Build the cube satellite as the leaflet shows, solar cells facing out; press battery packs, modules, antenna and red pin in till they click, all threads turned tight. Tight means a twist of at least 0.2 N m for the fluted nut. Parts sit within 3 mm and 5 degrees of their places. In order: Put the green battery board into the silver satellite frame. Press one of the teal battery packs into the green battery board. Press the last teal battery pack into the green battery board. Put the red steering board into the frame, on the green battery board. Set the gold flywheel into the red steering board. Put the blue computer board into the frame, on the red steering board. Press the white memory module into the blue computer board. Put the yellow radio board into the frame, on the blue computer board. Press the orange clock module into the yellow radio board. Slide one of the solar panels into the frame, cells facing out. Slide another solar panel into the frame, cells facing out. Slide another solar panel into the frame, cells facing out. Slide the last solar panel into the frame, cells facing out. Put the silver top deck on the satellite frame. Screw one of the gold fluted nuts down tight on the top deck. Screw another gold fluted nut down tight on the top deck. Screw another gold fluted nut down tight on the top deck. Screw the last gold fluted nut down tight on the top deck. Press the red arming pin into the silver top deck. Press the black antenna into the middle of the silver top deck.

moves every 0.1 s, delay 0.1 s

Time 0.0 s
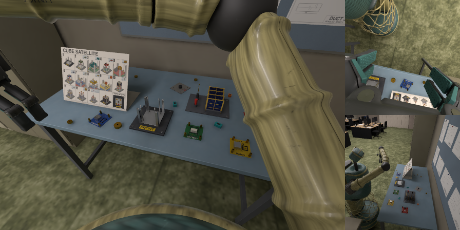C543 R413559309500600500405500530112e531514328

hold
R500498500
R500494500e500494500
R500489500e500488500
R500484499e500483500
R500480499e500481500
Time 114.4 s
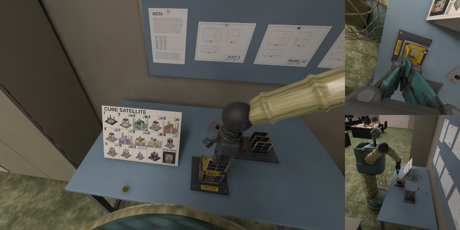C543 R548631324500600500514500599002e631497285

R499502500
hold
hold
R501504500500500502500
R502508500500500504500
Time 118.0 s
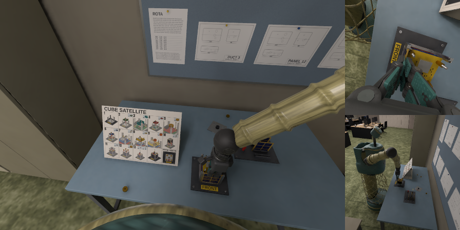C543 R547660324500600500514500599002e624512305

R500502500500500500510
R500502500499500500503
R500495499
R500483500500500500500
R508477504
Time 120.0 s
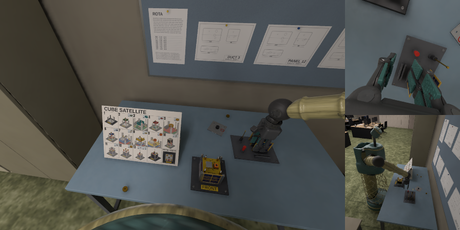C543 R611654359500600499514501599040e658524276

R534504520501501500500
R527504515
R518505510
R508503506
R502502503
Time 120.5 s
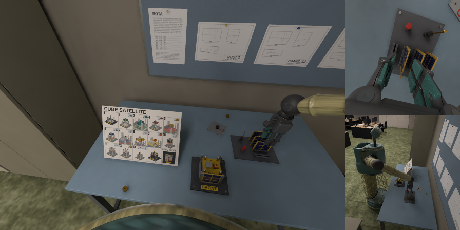C543 R629657368499600500515500599040e662531275

hold
hold
hold
R500506500500499500482
R499513500
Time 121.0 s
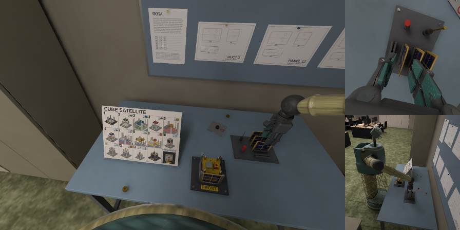C543 R629657369500600500515500599040e662532276

R499514500
R499511500
hold
hold
R500499500
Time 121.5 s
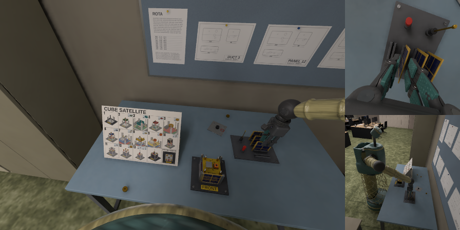C543 R629663369500600500514500599022e662534278

R500500500500500500478
hold
hold
hold
hold
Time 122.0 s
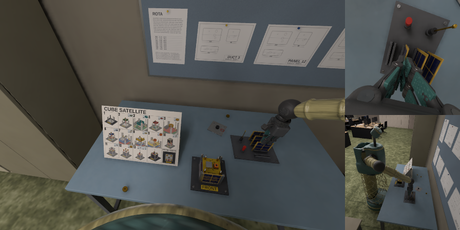C543 R629663369500600500514500599002e662534278

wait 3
R499487500
R498473499500501499500
R491462496500504499500e495477490
R480459493499509500500e492472490
R466467489499516500500
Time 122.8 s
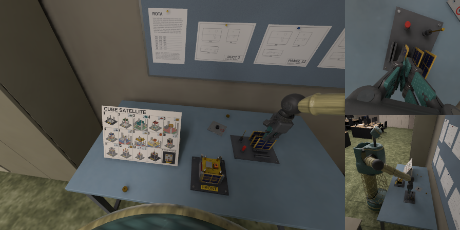C543 R628653368500600501516499599002e661529274

R455478485499521500500
R450485483500524500500
R449488483500525500500
R448489482499525501500
R448489482499524501500
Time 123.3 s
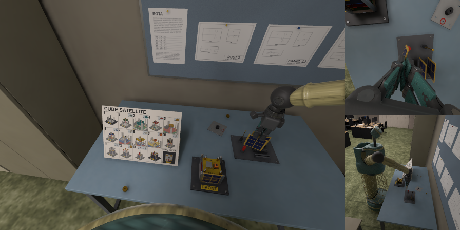C543 R604641360501600501553499585002e651513275

R449489482500525500500e467470513
R448490482500525500500e462469514
R447489482500525501500e460470513
R448489483500524501500
R449490482500524501500
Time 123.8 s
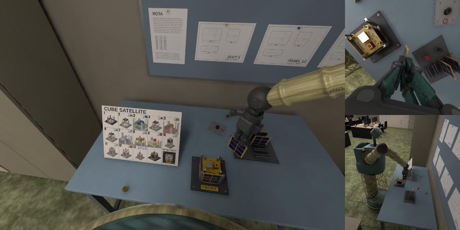C543 R576635351501600500586499550002e632496282

R449490482499525501500
R449490483499525500500
R449492483500524500500e444474508
R456496485500521501500e450479506
R466500488500517501500e461487505
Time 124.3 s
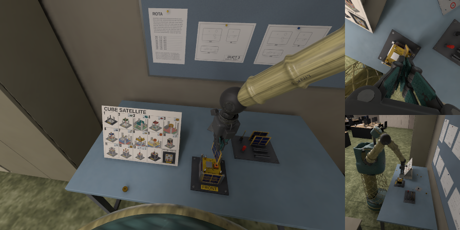C543 R548630341501600500600499505002e604481288

R478504493500511501500e474494506
R488506496500506501500e484498506
R494505499
R497504500
R499502500500500500500
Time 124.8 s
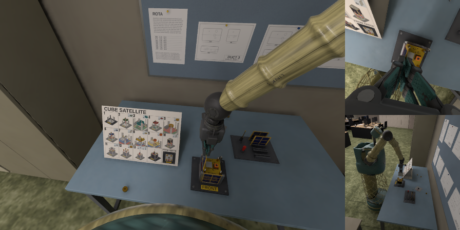C543 R537632337500600500599500486002e590477291

hold
hold
R500506498503500500500
R500513497506500499500
R500512498505500499500
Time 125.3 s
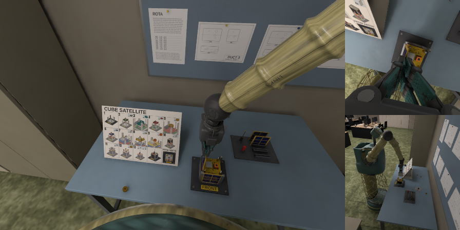C543 R537634337500600501599500486002e587477291

R499507498
R500504498
R501503498
R500502501498500501500
R500502503495500501500
